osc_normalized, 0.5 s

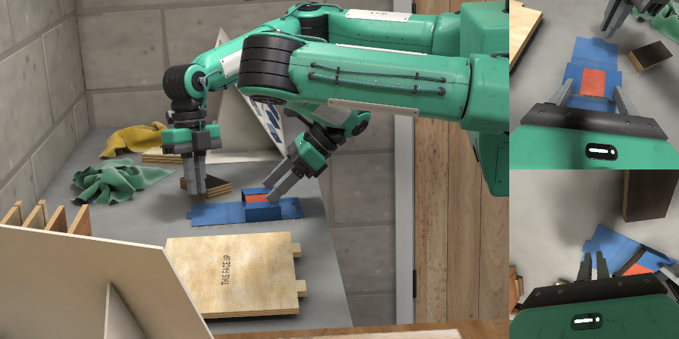R 665 -40 53, -6 19 -98, -70 -71 -10, 10. L 519 -55 43, 72 14 -68, 19 -98 0, 79. Base. Camera 322 1517 582, 14 -94 -30, -99 -12 -6

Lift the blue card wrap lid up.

[0.168, 0.118, -0.101, -0.134, -0.100, -0.539, 0.89, 0.000, 0.000, 0.000, 0.000, 0.000, 0.000, -0.44, 0.000, 0.000, 0.000]
